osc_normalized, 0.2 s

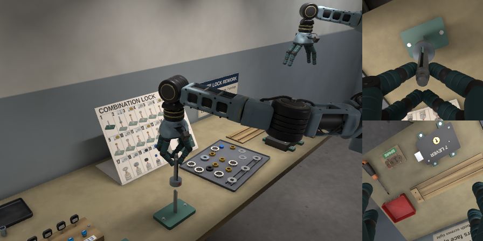R 471 -198 379, 0 0 -100, 44 90 0, 112, tips 19 -66 131, 19 66 131, -19 66 131, -19 -66 131. L 441 613 197, 0 -1 -100, 34 94 -1, 8, tips 19 12 130, 19 -12 130, -19 -6 128, -19 6 128. Base. Camera -143 1153 660, 66 -64 -39, -69 -72 2

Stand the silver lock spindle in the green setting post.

[0.000, 0.000, 0.000, 0.000, 0.000, 0.000, -1.00, 0.000, 0.000, 0.000, 0.000, 0.000, 0.000, 0.000, 0.000, 0.000, 0.000, 0.000, 0.000, -0.003, 0.014, 0.000, 0.003, 0.000, 0.047, 1.00, 0.000, 0.000, 0.000, 0.000, 0.000, 0.000, 0.000, 0.000, 0.000, 0.000, 0.000, 0.000, 0.000, 0.000, 0.000]
